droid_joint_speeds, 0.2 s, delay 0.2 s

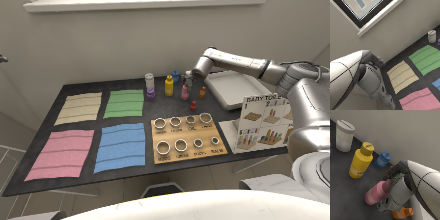R joints 62 57 -65 89 -128 58 -126, 703 -231 97, 0 0 -100, 100 -1 0, 64, tips 12 12 134, 25 92 135, 7 92 135, -11 43 70. L joints 20 86 18 127 85 -94 41, 498 455 427, 0 0 -100, -100 0 0, 104, tips 9 10 133, 25 -112 135, 7 -113 135, -11 -113 131. Torso joints 737. Base. Head -8 52. Camera 130 -9 628, 61 -9 -79, -14 -99 0

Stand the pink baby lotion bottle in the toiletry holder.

[0.00, 0.00, 0.00, 0.00, 0.00, -0.01, 0.00, 0.37, 0.003, 0.008, 0.000, 0.000, -0.011, 0.000, 0.000, -0.010, 0.000, 0.000, 0.000, 0.000, 0.00, 0.00, 0.00, 0.00, 0.00, 0.00, 0.00, 0.00, 0.000, 0.000, 0.000, 0.000, 0.000, 0.000, 0.000, 0.000, 0.000, 0.000, 0.000, 0.000, 0.000, 0.000, 0.000, 0.00, 0.00, 0.00]
